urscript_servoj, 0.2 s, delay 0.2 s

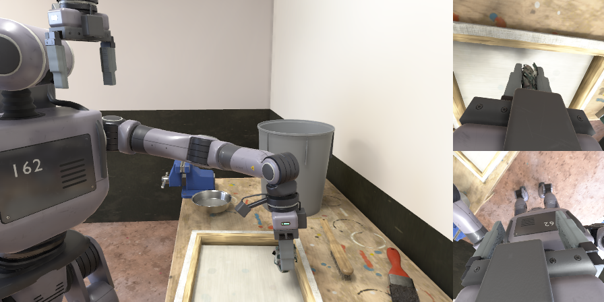R joints 155 -2 -100 61 154 -110 70, 278 27 460, 0 0 -100, 0 -100 0, 94. L joints 82 19 -70 46 -110 90 -128, 630 224 75, 13 -1 -99, 45 -89 7, 25. Torso joints 387. Camera 842 -364 494, -51 82 -27, 85 53 0
servoj([2.7006, -0.0434, -1.7369, 1.0678, 2.6856, -1.9175, 1.2230]) # right
rq_move(0) # right
servoj([1.4306, 0.3312, -1.2286, 0.8106, -1.9180, 1.5712, -2.2341]) # left
rq_move(187) # left
set_torso([0.387])

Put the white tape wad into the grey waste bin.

servoj([2.7009, -0.0427, -1.7368, 1.0689, 2.6854, -1.9171, 1.2232]) # right
servoj([1.5439, 0.4870, -1.1944, 0.9712, -1.8568, 1.7449, -2.2181]) # left
rq_move(196) # left
